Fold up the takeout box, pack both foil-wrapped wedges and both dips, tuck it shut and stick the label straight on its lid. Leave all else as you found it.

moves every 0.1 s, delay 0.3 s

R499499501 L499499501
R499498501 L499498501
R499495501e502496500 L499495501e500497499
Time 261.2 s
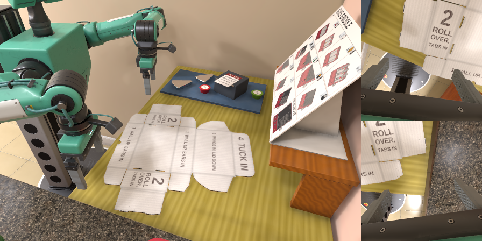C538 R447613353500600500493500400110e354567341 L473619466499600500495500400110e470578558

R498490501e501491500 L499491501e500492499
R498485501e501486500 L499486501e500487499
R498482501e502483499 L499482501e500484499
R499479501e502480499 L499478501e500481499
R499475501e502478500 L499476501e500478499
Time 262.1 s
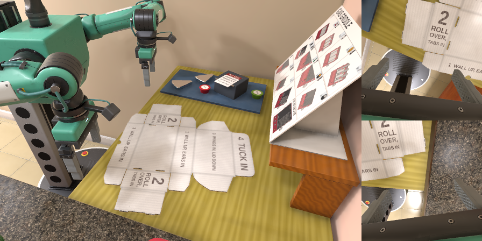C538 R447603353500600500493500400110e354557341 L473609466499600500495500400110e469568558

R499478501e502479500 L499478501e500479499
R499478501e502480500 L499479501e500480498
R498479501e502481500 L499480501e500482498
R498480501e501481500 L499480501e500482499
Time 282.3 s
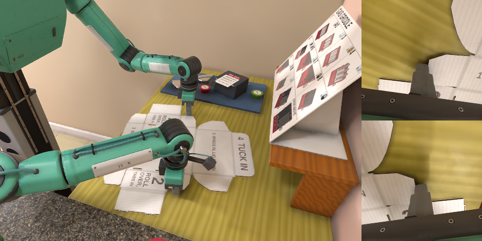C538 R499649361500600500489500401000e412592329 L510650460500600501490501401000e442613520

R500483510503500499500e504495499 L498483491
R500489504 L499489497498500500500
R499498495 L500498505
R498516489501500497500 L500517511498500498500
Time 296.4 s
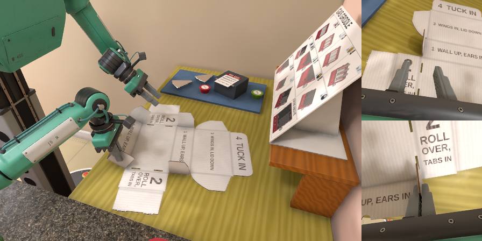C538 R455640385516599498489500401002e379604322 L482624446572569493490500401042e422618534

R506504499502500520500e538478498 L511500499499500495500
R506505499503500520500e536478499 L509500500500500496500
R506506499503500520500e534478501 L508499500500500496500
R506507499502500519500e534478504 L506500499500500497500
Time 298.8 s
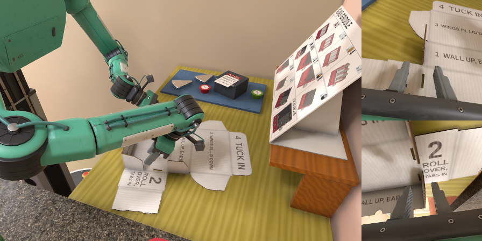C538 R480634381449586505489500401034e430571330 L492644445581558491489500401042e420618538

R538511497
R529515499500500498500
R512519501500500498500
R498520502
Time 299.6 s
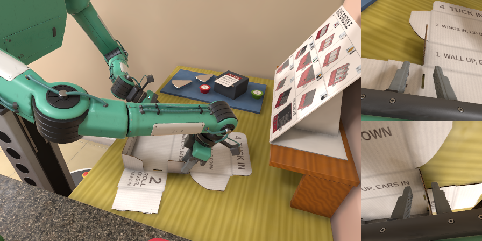C538 R505643380458590505490500401034e443568350 L492644445581558491489500401042e420618538

R499499501500500500466
hold
R499499500
hold
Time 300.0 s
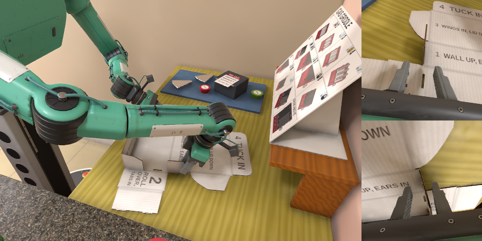C538 R505644380458591505490500401034e442569350 L492644445581558491489500401042e420618538

hold
hold
R498498500499499497500
R497496500499499492500
R495494500499500487500
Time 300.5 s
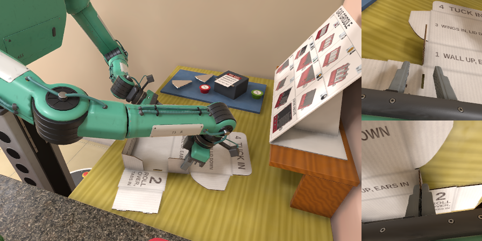C538 R505644380458591505489500401002e442569350 L492644445581558491489500401042e420618538

R493492500499500483500e481497462
R491492500498500481500e479496461
R491492501498499480500
R490492501498499479500
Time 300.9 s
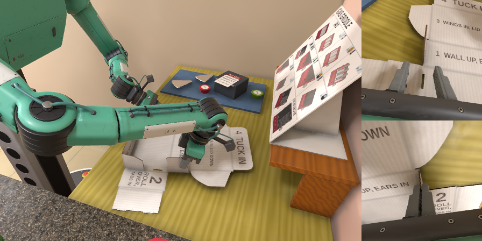C538 R504642380470595503489500401002e439569342 L492644445581558491489499401042e420618538

R490492501498499480500
R489494501498499480500
R489495502498499480500
R489495502498499480500
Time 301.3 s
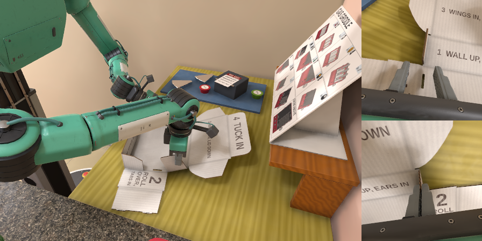C538 R500639380499600500489500401002e429568326 L492644445581558491489499401042e420618538

R489495502498499480500
R489497502498499480500
R489498502498499480500e478507487
R488498502498499480500e478509489
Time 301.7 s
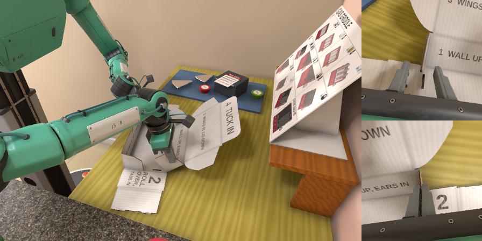C538 R496637380528596497489500401002e419569317 L492644445581558491489500401042e420618538

R488499502498499479500e477512491
R488500502498499479500
R489500502498500480500
R489501502498500480500
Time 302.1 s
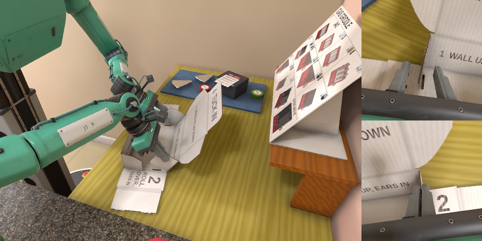C538 R491636381555584494489500401002e410572311 L492644445581558491489500401042e420618538

R489502502497500479500
R490502501498500481500
R492502501498500485500
R495501501498499489500e490508502
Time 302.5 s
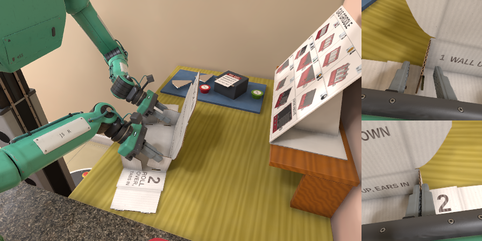C538 R487637382576564492490500401002e399580309 L492644445581558491489500401042e420618538

R497501501499499492500e495504501
hold
R499500500500500498500
hold
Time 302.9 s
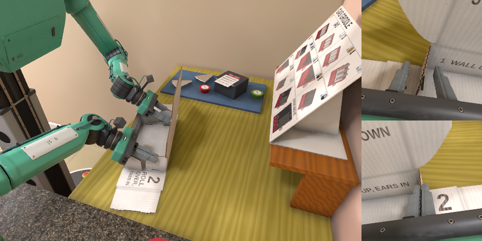C538 R484638382587548491490500400002e392586310 L492644445581558491489500401042e420618538

hold
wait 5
L494501500500499498460
L489501499500499498460
L490503499500499499464
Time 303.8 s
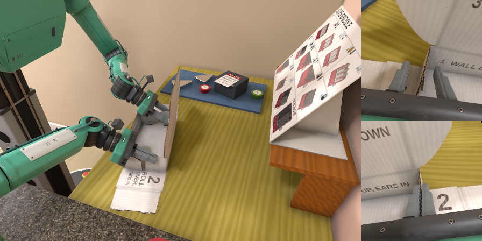C538 R483638382588546492490500400002e391587310 L492644445581558491489500401042e420618538

L494504499
hold
L498504502
hold
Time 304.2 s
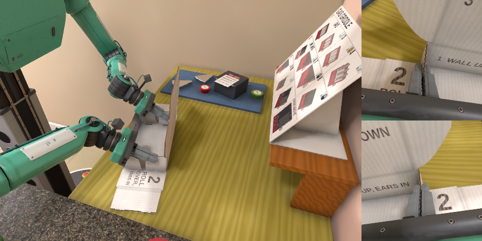C538 R483638382588546492491500400002e391586310 L490643444580559491489500401003e419618537

hold
R500499499499501499540
R500499499499501499540
R500499500500501499536
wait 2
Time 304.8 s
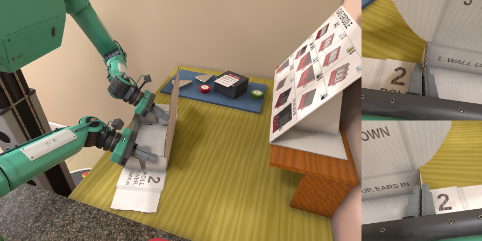C538 R484638382588546492491500400010e391586310 L490643444580559491489500401002e419619537

R499499500
R496496501500500502500
R490490501501500506500
R483484500501499511500
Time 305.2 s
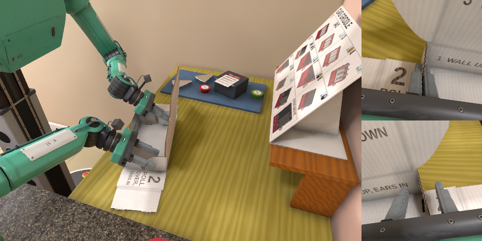C538 R484638382589545491490500401046e391587310 L490643444580559491490500401002e419619537

R476481497501499514500
R467484491501499513500e491477481
R460492481501500510500
R457498474501500507500 L498504501499499498500
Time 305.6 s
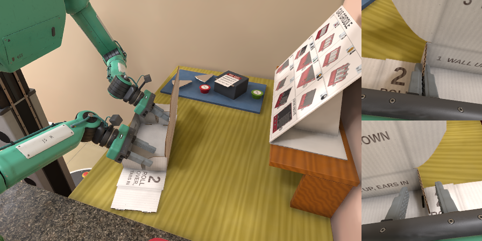C538 R480634382585553492490500400046e391584307 L490643444580559492490500401002e419619537

R457501473501500505500 L498504502497499498500
R459507475500500504500 L498504503495499498500
R461517477500500504500e466483487 L499504503494499498500
R468528483500500504500e475491493 L499504503494500498500
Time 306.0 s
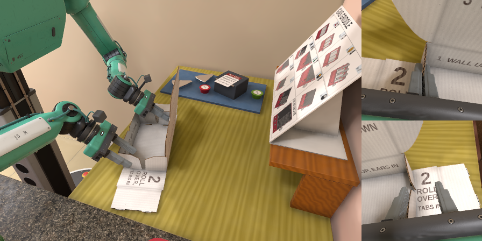C538 R464630374575565493491500400046e381574298 L490643444580559491490500401002e419619537

R478538490e485503499 L499504503494500498500
R491537495e496510504 L499504502495500498500
R505526497500500501500
R515514498
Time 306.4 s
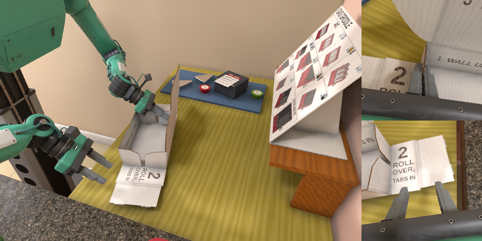C538 R448637364572570494491500400046e367568292 L490643445580559488490493401002e418618539

R519505499
R517499500501499500500 L498504501501499498500
R509495501502498500500 L498504500503499497500
R503495504505496500500 L498504499505500497500
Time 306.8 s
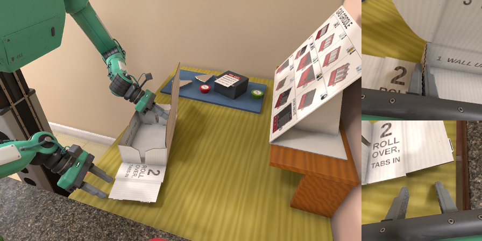C538 R449649362571571494491500400046e367572294 L490643445580558485490489401002e417618541

R502496508508492499500 L498504499505500497500
R504496512511489498500 L498504499505499497500e503502494
R505495516512488498500 L498504499505500497500
R505490519512488499500 L498504499504500497500
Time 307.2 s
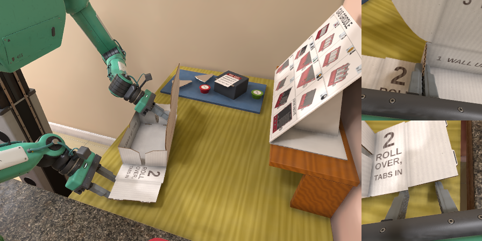C538 R454648363570571498494504400046e369571294 L490643445580559488490493401002e417618539

R505483518512488499500 L498504499
R506483516511489499500
R508489513509491499500
R510492509507496501500
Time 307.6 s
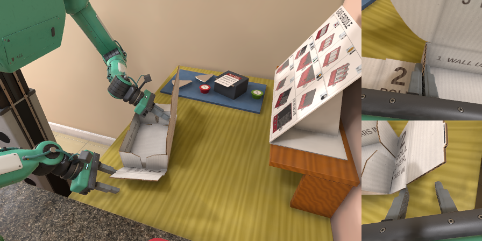C538 R455646368570568521510520402046e367567291 L490643444581559492491499400002e419619537

R512489503507501506500
R513484500507505509500e522479496
R514480498506507511500
R512480499506507511500
